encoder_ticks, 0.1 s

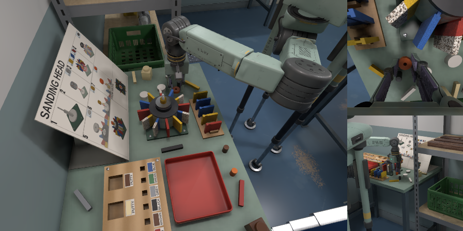R joints -36 104 86 116 76 88 -142, 619 -175 842, 0 0 -100, 88 -48 0, 29. Torso joints 587. Base. Camera 939 286 1392, -34 -51 -79, -83 56 0
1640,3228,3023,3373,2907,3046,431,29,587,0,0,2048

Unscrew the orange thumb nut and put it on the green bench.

1640,3217,3044,3382,2929,3029,425,20,587,0,0,2048
